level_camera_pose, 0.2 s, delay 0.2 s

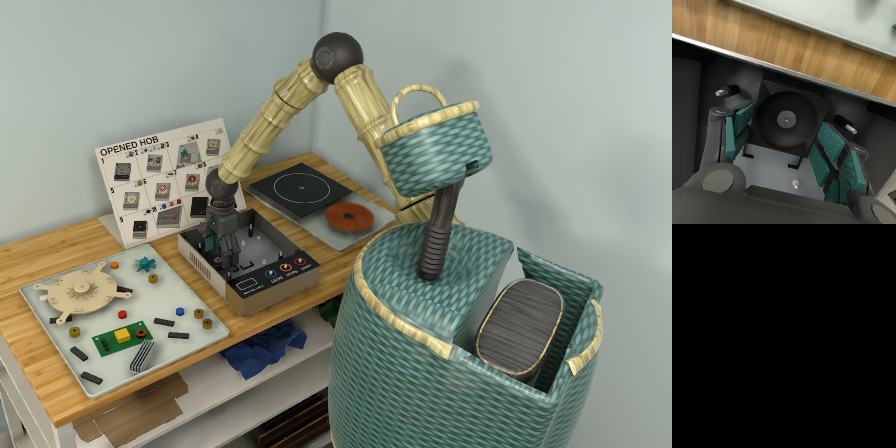R -208 1174 1508, 0 100 -1, -63 0 77, 79. Base. Camera 1233, 6 57 82, 100 -10 0
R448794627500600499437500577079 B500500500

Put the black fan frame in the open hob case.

R448798627500600499436500577074
